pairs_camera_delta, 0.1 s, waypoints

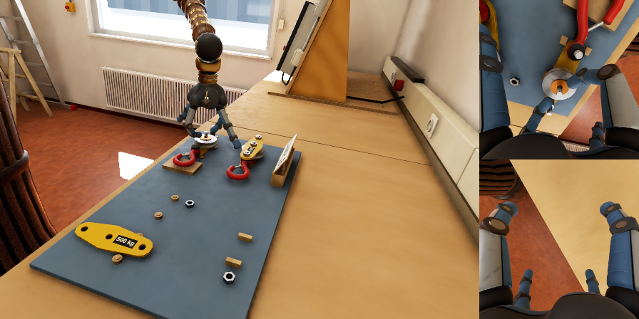R -435 115 57, -8 88 46, 2 46 -89, 195, tips 0 -110 179, 109 0 179, 0 109 179, -109 0 179. L -114 -85 997, -8 88 47, -66 30 -69, 46, tips 0 33 162, 143 0 161, 0 -32 163, -142 0 161. Base. Camera 1416, 8 -88 -47

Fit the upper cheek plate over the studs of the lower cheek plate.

R: position x=+0 y=+0 z=+0 rotation rx=+0.0 ry=+0.0 rz=-0.1 middle middle_x=+0 middle_y=+0 middle_z=+0 | L: position x=+1 y=-17 z=-9 rotation rx=+0.3 ry=-0.7 rz=-0.3 grip=-1 thumb thumb_x=+0 thumb_y=+0 thumb_z=+0 index index_x=+4 index_y=+0 index_z=-4 middle middle_x=+0 middle_y=+0 middle_z=-1 ring ring_x=-5 ring_y=+0 ring_z=-4 | base forward=+0 left=+0 turn_left=+0.0
